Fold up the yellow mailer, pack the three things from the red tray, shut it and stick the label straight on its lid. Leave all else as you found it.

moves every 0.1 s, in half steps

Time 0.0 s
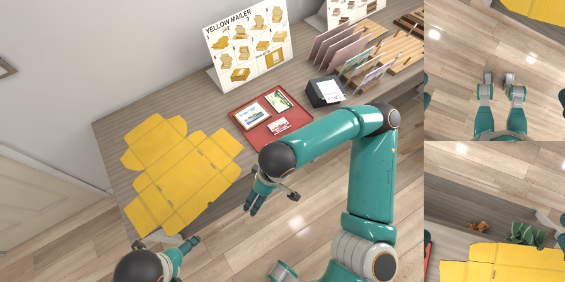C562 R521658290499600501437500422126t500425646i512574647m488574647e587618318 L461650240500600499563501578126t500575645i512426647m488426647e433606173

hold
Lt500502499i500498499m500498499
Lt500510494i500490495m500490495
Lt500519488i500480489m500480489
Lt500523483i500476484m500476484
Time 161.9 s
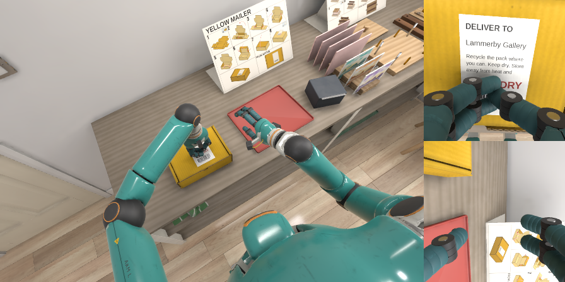C562 R512658352446545571473411536056t500463645i512536647m488536646e593683287 L471678331500600500589500545000t500502643i512498645m488498645e434624268

R526496536502494502500t500492500i500508500m500508500 L520516460t500503501i500497501m500497501
R524496532500494502500t500496500i500504500m500504500 L510524482t500503500
R520498528500496500500t500492500i500509500m500508500 L504520496
R516498524502496500500t500497500i500504500m500504500 L502508500
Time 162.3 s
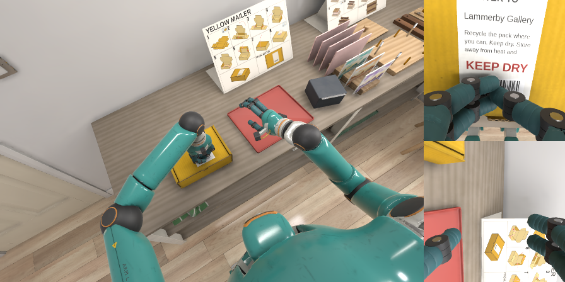C562 R517657358443544569472410534070t500456645i512543647m488543646e600680290 L473680327500600500589500546000t500504643i512497645m488496645e431627265

R510502518500496500500t500492500i500509500m500509500 L502498496
R506500514500496500500 L502482494
L494458496t500504501i500496502m500497501
L484440496t500507502i500493502m500493501
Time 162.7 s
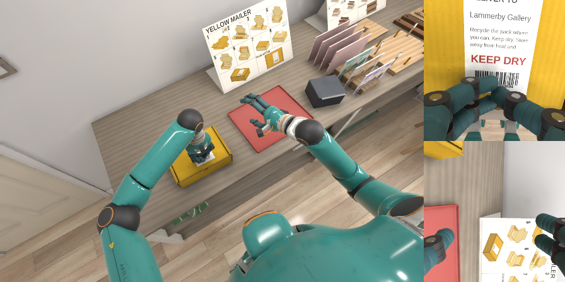C562 R518657361441544568471410533083t500450645i512550647m488550646e603679291 L472674326500600500589500545000t500506644i512495646m488495646e430625265

Rt500499500 L476440496t500513502i500487502m500487501
L472444496t500507501i500493500m500493500
L468448496t500511500i500488500m500489500
L462450496500502498500t500504500i500495500m500495500
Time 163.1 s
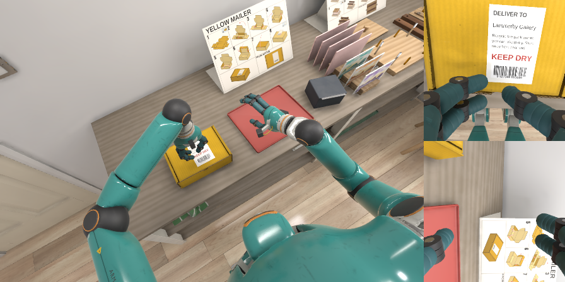C562 R518657361441544568471410533084t500449645i512550647m488550646e603679291 L466662325500600500589500545017t500518645i512483647m488484647e427619264

L456452496502504498500t500510500i500490500m500490500
L452456494502504498500t500504500i500496500m500495500e472468482
L448456494500504498500t500509500i500491500m500491500e470454478
L444458496500506498500t500503501i500496500m500496500e472452478
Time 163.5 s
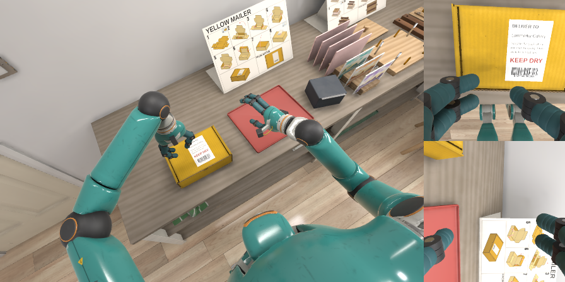C562 R518657360441544568471410533084t500449645i512550647m488550646e603679291 L455652324502600501591498542033t500526645i512475647m488475647e421612260

L438460496502508498500t500509501i500491500m500491500
L438468494502506498500t500506500
L458478496500504498500
hold
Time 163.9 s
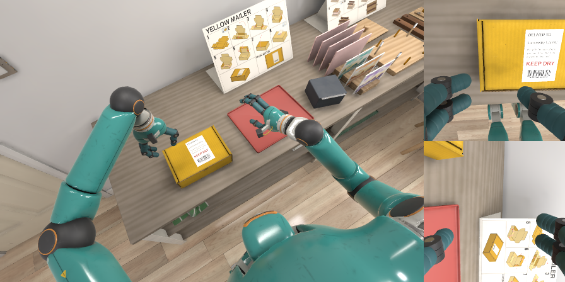C562 R518657360441544568471410533084t500449645i512550647m488550646e603679291 L445647323504600501592496539047t500532645i512468647m488468647e416606256

Lt500501500
hold
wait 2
R500500498
hold
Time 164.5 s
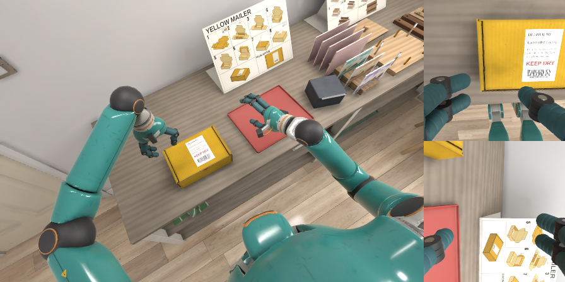C562 R518657360441544568471410533084t500449645i512550647m488550646e603679291 L445647324503600501592497539048t500533645i512468647m488468647e416606256

hold
hold
hold
hold
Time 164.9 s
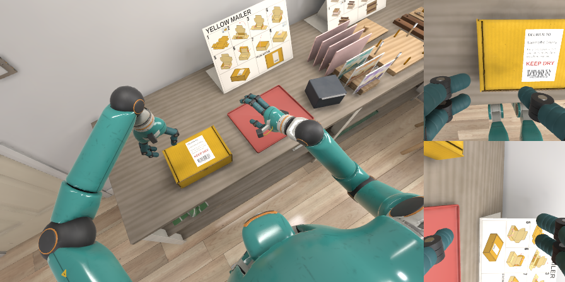C562 R518657360441544568471410533084t500449645i512550647m488550646e603679291 L445647324503600501592497539048t500533645i512468647m488468647e416606256

hold
hold
hold
hold
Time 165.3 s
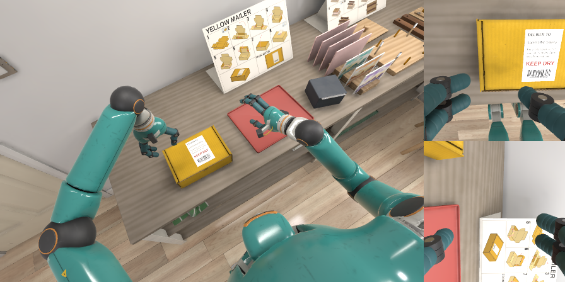C562 R518657360441544568471410533084t500449645i512550647m488550646e603679291 L445647324503600501592497539048t500533645i512468647m488468647e416606256

done
